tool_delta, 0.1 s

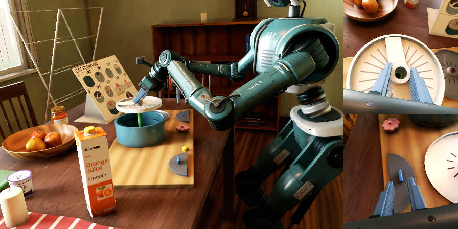R 28 430 1426, -4 73 -68, -100 -1 5, 25. L -146 329 1163, -63 73 27, 40 0 92, 33. Base. Camera 1262, -2 33 95, 100 5 0

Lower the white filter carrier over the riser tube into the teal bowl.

R500500500 L497500504500500500467 B500500500
